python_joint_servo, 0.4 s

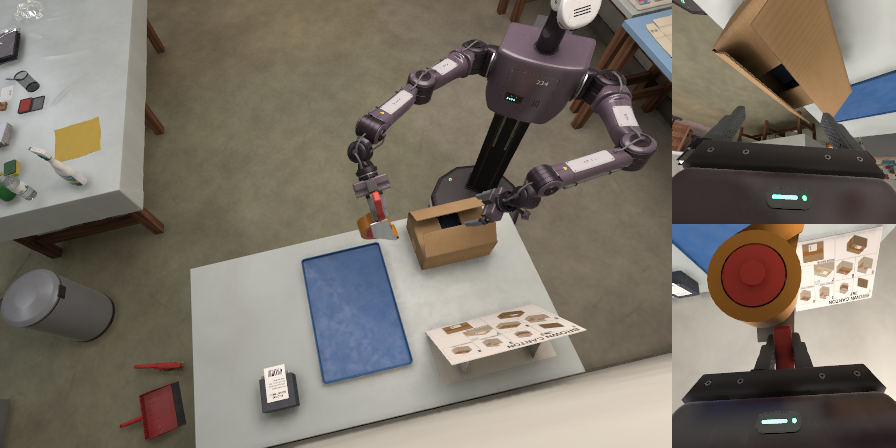R joints 104 25 -95 17 -53 46 67, 807 -276 430, 62 60 -50, -65 75 10, 22. L joints 100 25 -96 75 -60 30 59, 581 -15 274, -1 -57 -82, 100 -2 0, 110. Torso joints 783. Base. Camera 1322 -55 1492, -36 -28 -89, -45 89 -10
right.servo_j([1.808, 0.435, -1.664, 0.299, -0.926, 0.802, 1.164])
right.gripper.move(0.022)
left.servo_j([1.738, 0.428, -1.678, 1.311, -1.050, 0.520, 1.030])
left.gripper.move(0.110)
torso.move(0.783)
base.move(0.000, 0.000, 0.000)

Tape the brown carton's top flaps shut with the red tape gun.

right.servo_j([1.801, 0.468, -1.591, 0.354, -0.961, 0.732, 1.134])
right.gripper.move(0.000)
left.servo_j([1.738, 0.445, -1.672, 1.337, -1.050, 0.512, 1.038])
base.move(0.001, -0.001, -0.001)
